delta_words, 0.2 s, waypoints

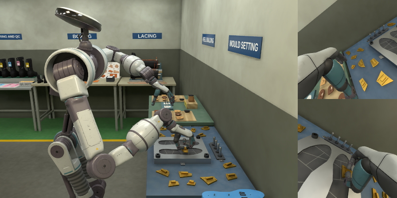R 212 674 1344, 9 100 -2, 99 -9 -12, 0, tips 24 43 133, 28 70 135, 9 56 78. L 99 520 1789, 0 100 1, -100 0 0, 119, tips 21 14 152, 30 -130 154, 6 -130 154. Base. Camera 1547, 0 26 97, 100 1 0

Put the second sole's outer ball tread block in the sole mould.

R right 1 down 6 near 1 cw 1t501509496i501491495m500500500 L right 0 B500500500
